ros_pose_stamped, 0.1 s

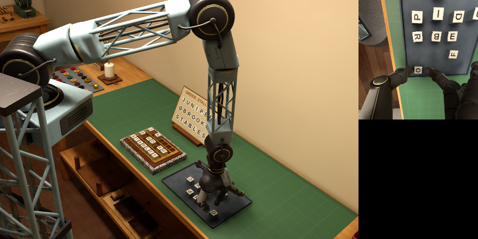R 370 -473 66, 4 -1 -100, 88 -47 4, 27, tips 0 -26 176, 30 124 157, 0 24 179, -30 122 159. Camera -579 -743 1094, 76 34 -56, 44 -90 5
pose: {position: {x: 0.3700, y: -0.4733, z: 0.0663}, orientation: {x: 0.858, y: 0.513, z: 0.015, w: 0.015}}
gripper: {position: 0.0274}
thumb: {thumb_x: 0.0000, thumb_y: -0.0265, thumb_z: 0.1760}
index: {index_x: 0.0303, index_y: 0.1244, index_z: 0.1570}
middle: {middle_x: 0.0000, middle_y: 0.0243, middle_z: 0.1785}
ring: {ring_x: -0.0303, ring_y: 0.1221, ring_z: 0.1593}

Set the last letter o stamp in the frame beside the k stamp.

pose: {position: {x: 0.3657, y: -0.4854, z: 0.0611}, orientation: {x: 0.860, y: 0.510, z: 0.010, w: 0.017}}
thumb: {thumb_x: 0.0000, thumb_y: -0.0262, thumb_z: 0.1760}
index: {index_x: 0.0303, index_y: 0.1240, index_z: 0.1575}
middle: {middle_x: 0.0000, middle_y: 0.0239, middle_z: 0.1785}
ring: {ring_x: -0.0303, ring_y: 0.1261, ring_z: 0.1553}
